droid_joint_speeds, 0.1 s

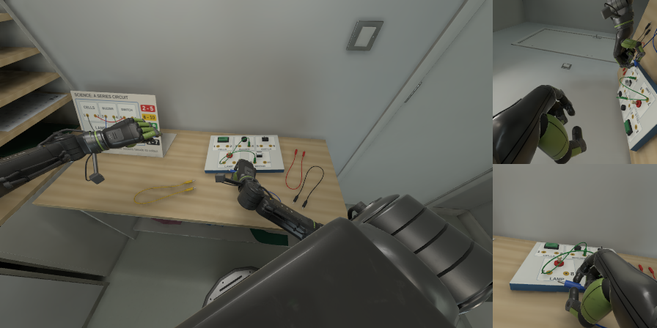R joints -1 21 -27 120 -32 -69 91, 476 -198 92, 57 17 -80, 63 -71 30, 1, tips 18 35 106, 18 57 108, 6 44 64, -10 42 57, -22 41 52. L joints 92 20 -125 48 29 63 26, 631 19 260, 45 -70 -56, 48 72 -50, 10, tips 18 -29 106, 18 -65 107, 7 -43 74, -10 -40 67, -21 -39 60. Torso joints 437. Base. Head -29 50. Camera 90 -38 641, 56 -31 -77, -49 -87 0

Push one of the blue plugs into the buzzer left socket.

[0.28, 0.46, -0.13, -0.16, -0.23, 0.52, -0.45, 1.00, 0.000, 0.000, 0.000, 0.000, 0.000, 0.000, 0.000, 0.000, 0.000, 0.000, 0.000, 0.000, 0.000, 0.000, 0.000, 0.00, 0.00, 0.00, 0.01, 0.00, 0.00, 0.00, 0.90, 0.000, 0.000, 0.000, 0.000, 0.000, 0.000, 0.000, 0.000, 0.000, 0.000, 0.000, 0.000, 0.000, 0.000, 0.000, 0.000, 0.000, 0.000, 0.00, 0.00, 0.00]
